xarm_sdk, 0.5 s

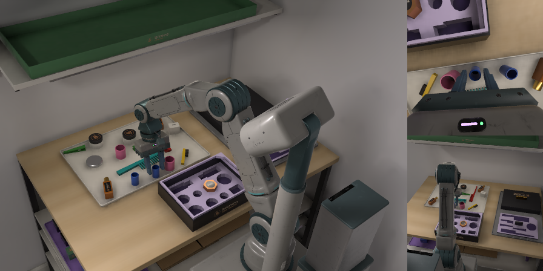R 521 106 40, -21 2 -98, 7 100 0, 39. Base. Camera -473 721 1145, 60 -49 -63, -61 -79 4
arm.set_servo_cartesian([521.5, 106.2, 40.3, 179.8, -11.9, 175.9])
arm.set_gripper_position(298)
base.move(0.0, 0.0, 0.0)

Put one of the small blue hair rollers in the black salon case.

arm.set_servo_cartesian([521.8, 106.0, 38.8, 179.8, -11.8, 175.9])
arm.set_gripper_position(0)
